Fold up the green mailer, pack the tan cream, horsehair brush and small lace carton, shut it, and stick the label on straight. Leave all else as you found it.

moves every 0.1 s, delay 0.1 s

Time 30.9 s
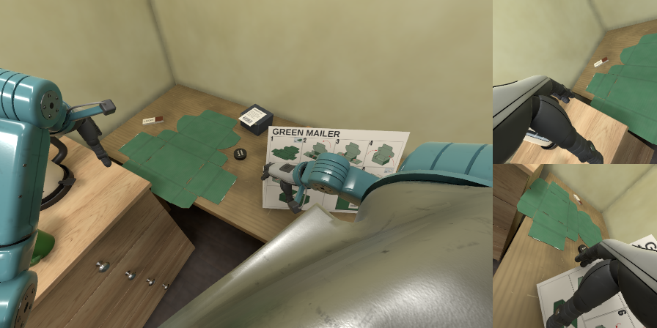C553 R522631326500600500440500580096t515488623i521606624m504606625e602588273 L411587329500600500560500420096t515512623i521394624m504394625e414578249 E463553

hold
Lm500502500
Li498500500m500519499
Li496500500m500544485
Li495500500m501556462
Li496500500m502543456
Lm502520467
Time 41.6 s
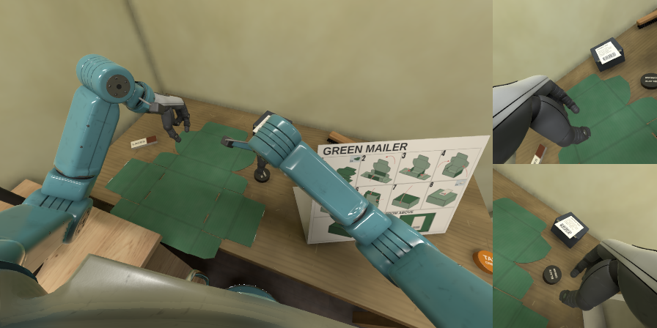C553 R518609330484599500551509586016t515525624i515569626m506544574e566590267 L463597353509599487461491408017t515476624i515431625m506457574e412591294 E517553

E583500
E548500
hold
hold
hold
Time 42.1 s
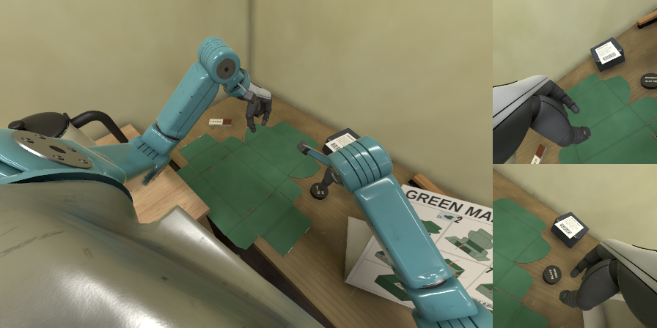C553 R552609317485599506578508562016t515525624i515569626m506544574e574590241 L508597358504599484431491428017t515476624i515431625m506457574e439591321 E538553

hold
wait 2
Re496502499 L500499500
R500495500e479507496 L500495500e492489503
R499488500e462508493 L500489500e486478506
R499486500e455505492 L499487499e485474506
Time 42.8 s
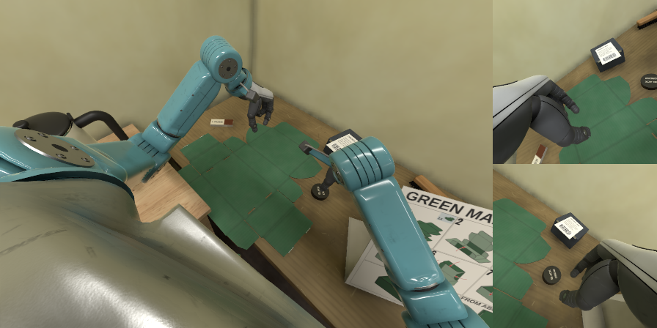C553 R552609317485599506578509562016t515525624i515569626m506544574e571593240 L509597358504599484431491428017t515476624i515431625m506457574e439590322 E538553

R500492500e455505493 L499492499e487479505
R501499500e468506495 Le491489504
Re485504498
hold
hold
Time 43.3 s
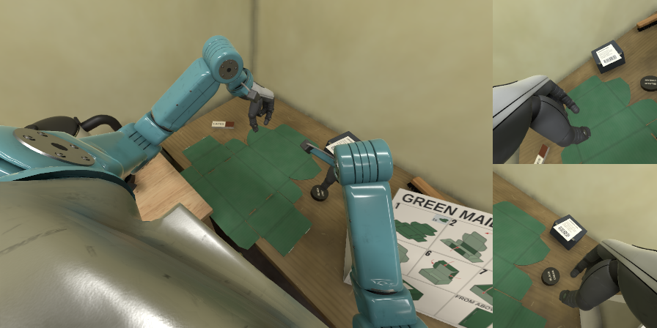C553 R553610318485599505578509562016t515525624i515569626m506544574e554598238 L509597359504599484431491428017t515476624i515431625m506457574e434585325 E538553

hold
Le507506496
Le518515491
Le526521487
Le530521485
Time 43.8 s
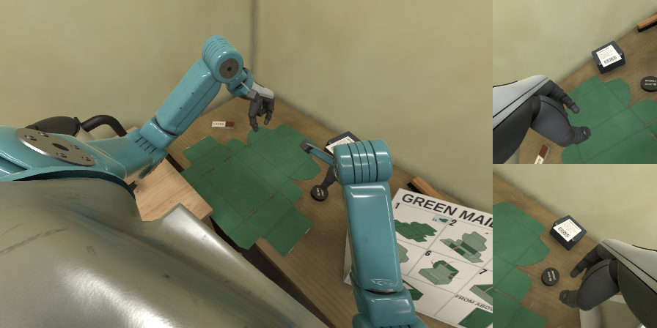C553 R553610318485599506578509562016t515525624i515569626m506544574e554598238 L509597359504599484431492428017t515476624i515431625m506457574e437588323 E538553

Le531518485
Le532515485
Le532512485
Le523507490
hold
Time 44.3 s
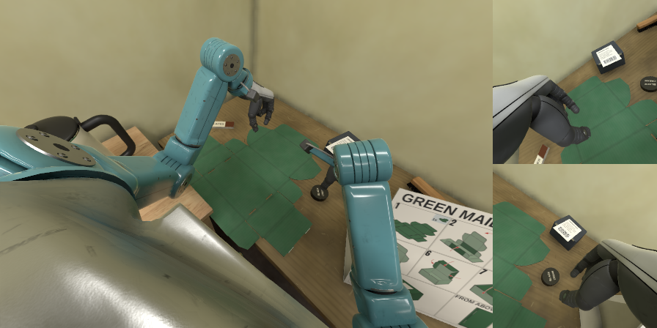C553 R553609318485599506578508562016t515525624i515569626m506544574e553598238 L509597359505599484431492428017t515476624i515431625m506457574e453597315 E538553

hold
hold
hold
R494516501e506502495 L494515509e481500500
R489531503500499500500e512503492 L487530517e472503496
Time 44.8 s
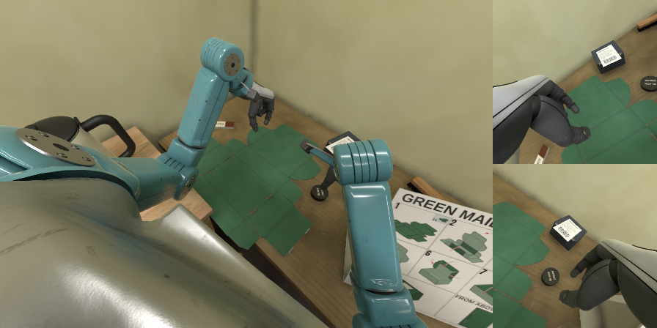C553 R553610318485599506578508562016t515525624i515569626m506544574e553598238 L509597359504599484431492428017t515476624i515431625m506457574e455598314 E538553

R487539504e515503492 L482538520
R487538505e514501495 L483537520
R487538504e513499497 L483536520500499500500
R487538504e511498500 L483536520
R486538504500499501500e509497502 L483537520
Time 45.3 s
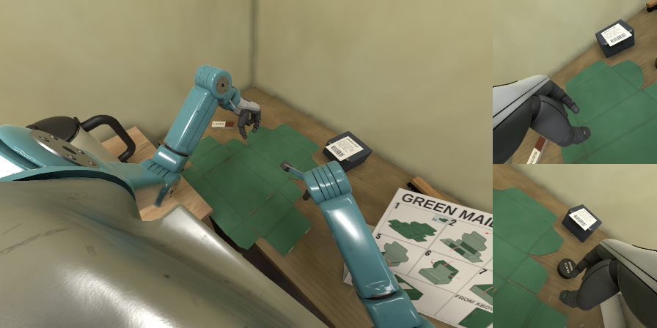C553 R546630320485599505578508562016t515525624i515569626m506544574e560599236 L501616370504599484431491428017t515476624i515431625m506457574e445600311 E538553

R488535504e506496504 L484535518
R493522503e503497503 L490521512501499500500
Re502499501 L496507504
hold
hold
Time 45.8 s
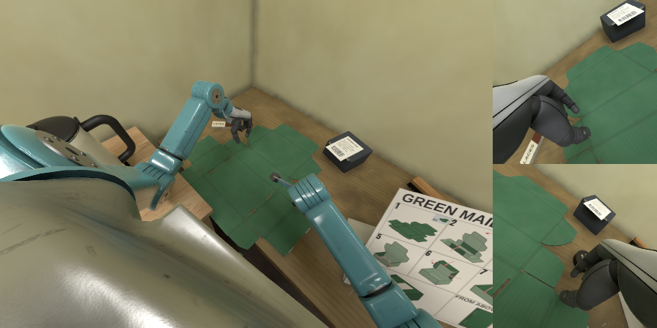C553 R542642321484599505577509563016t515525624i515569626m506544574e563598237 L495628376504599484432491427017t515476624i515431625m506457574e441601309 E538553

hold
hold
L487509511
Re504497502 L473518523
L466523528
Re507495503 L467522528
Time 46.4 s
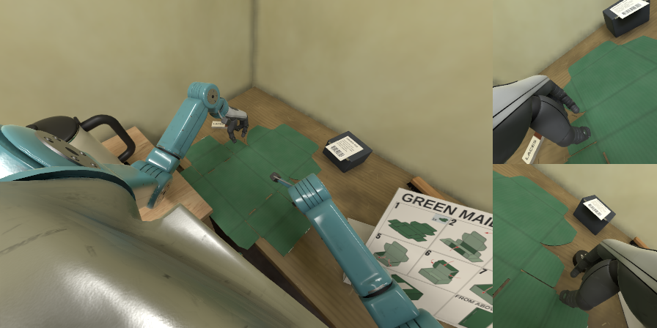C553 R542642321484599505577509563016t515525624i515569626m506544574e563597237 L490631380504599484432491427017t515476624i515431625m506457574e439600310 E538553

L467522527
Re507495503 L469520526
R500501500 L480513516
hold
R500500500
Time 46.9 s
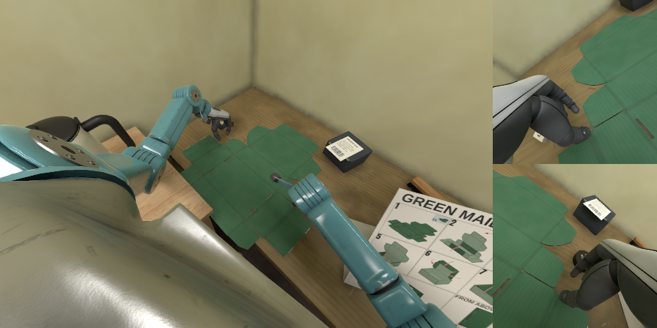C553 R542642321484599505577509563016t515525624i515569626m506544574e566595238 L475642393505599484432491427017t515476624i515431625m506457574e437594316 E538553

L500500500500499500500
L500500500500499500500
L500500500
hold
R500502500 L500502500
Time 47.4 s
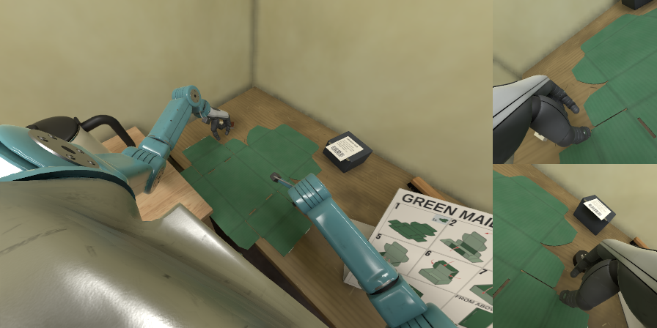C553 R542642321484599505577509563016t515525624i515569626m506544574e566595238 L474642393505599484432491427017t515476624i515431625m506457574e437595316 E538553

R499511502 L500511502
R499519503 L500519503
R499516502 L500516502
R500507500 L500504501
R500502499 L500497500
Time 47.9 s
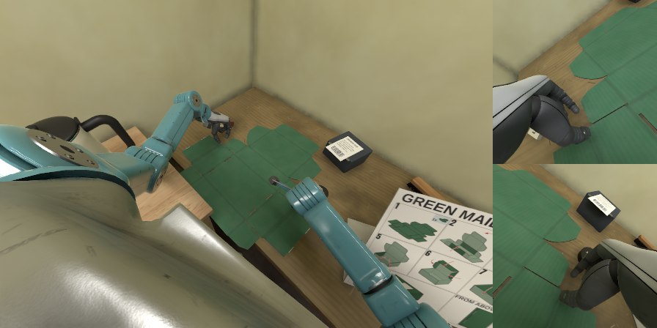C553 R542647322484599505577509563016t515525624i515569626m506544574e564596238 L474647394505599484433491427017t515476624i515431625m506457574e438594316 E538553

R501502499 L500498500
R500502500
R500502500 L500502500
hold
hold
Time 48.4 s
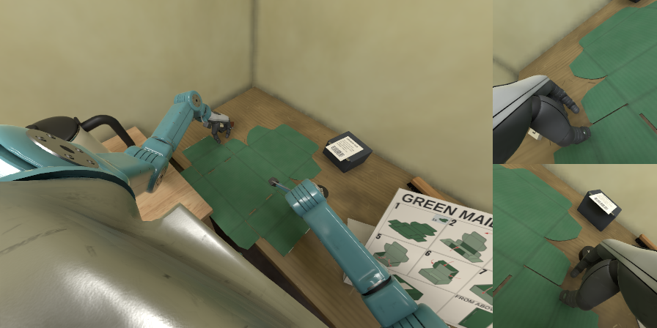C553 R542648322484599505577509563016t515525624i515569626m506544574e564596238 L474647394505599484433491427017t515476624i515431625m506457574e438594317 E538553

hold
L500501500
R500501500
R500502500 L500502500
R500503500 L500503500
hold
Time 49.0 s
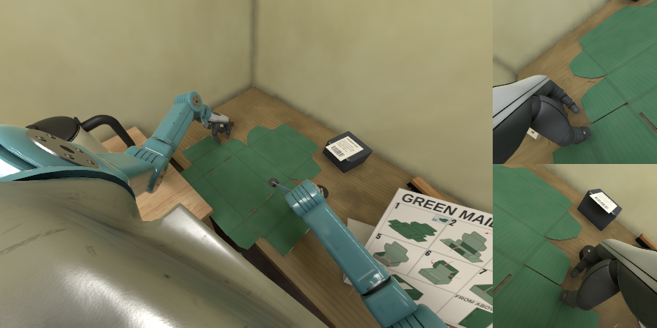C553 R542649322484599505577509563016t515525624i515569626m506544574e564596238 L474648394505599484433491427017t515476624i515431625m506457574e438595317 E538553

R500501500
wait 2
R500501500 L500501500
L500502500
R500502500 L500502500
R500503500 L500502500
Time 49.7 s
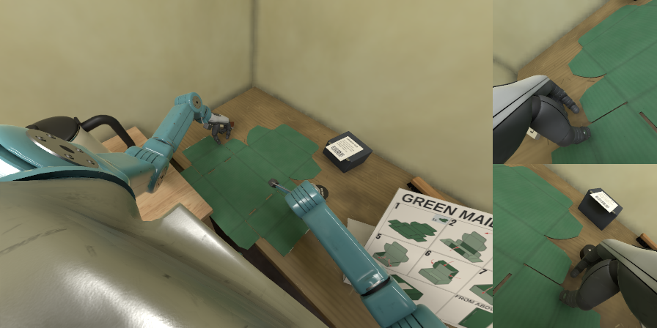C553 R542650322484599505577509563016t515525624i515569626m506544574e564597238 L474649394505599484432491427017t515476624i515431625m506457574e438595317 E538553

L500502500
hold
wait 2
Ri500502500
L500501500
L500502500
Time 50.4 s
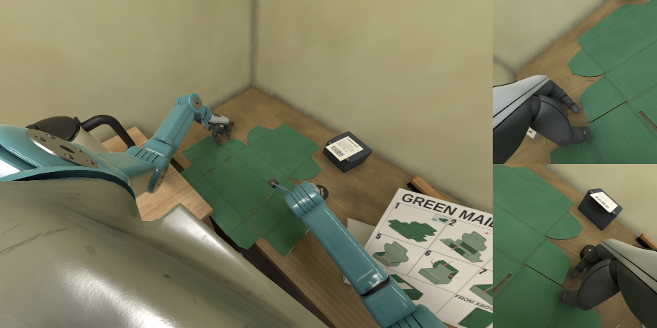C553 R542650322485599506577508563016t515525624i515568625m506544574e564597238 L474649394505599484432491427017t515476624i515431625m506457574e439595317 E538553

L500503500
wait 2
L500501500
Ri500502501
hold
R499502501 L501501499
R497503503e500497505 L503502497
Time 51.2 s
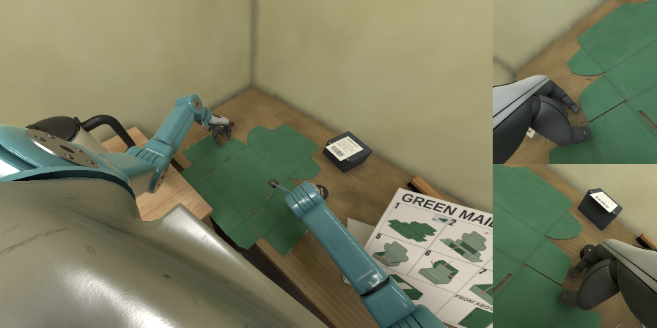C553 R542650322485599506577508563016t515525624i515569625m506543574e564597238 L474650394505599484433492427017t515476624i515431625m506457574e439595317 E538553

R495503505i500503500e499495508 L505502495
R494503506e498494509 L506502494
R494503506e498494508 L505502495i500499500
R495502504e500495506 L504502496
R495499504e502495505 L505500497
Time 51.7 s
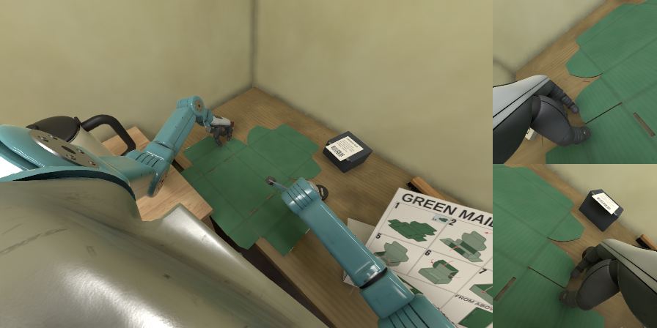C553 R541650324486599505578508562016t515525624i515569625m506543574e564594241 L476650393504599485433492426018t515476624i514430625m506457574e439596315 E538553

R495495504i501503501e504494505 L505495497
R495489504i501502501e506492507 L505490496i501503500
R494483505e508488509 L505485494i502504500
R492480507i502496500e508486512 L507483492
R490478509i502495500e506484515 L509482491i502505500
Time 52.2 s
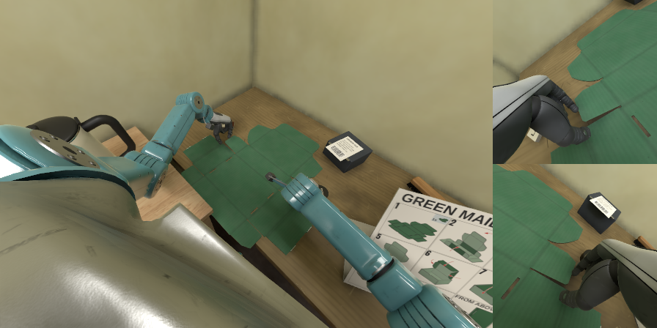C553 R540646325486599505578509562019t515525624i514575626m506543574e567591244 L476645392504599486433492426019t515476624i514428626m506457574e438596314 E538553

R487479511i503494500e503482516 L511484489i502506500
R485482513i503493500e499481517 L512486487
R493492504504498504500i503493499e511488505 L503495495495501497500i502505499
R508505488508499508500i503492499e531504482 L488508511491501493500
R517518480510500510500e537515466 L480518520489500490500i502505499
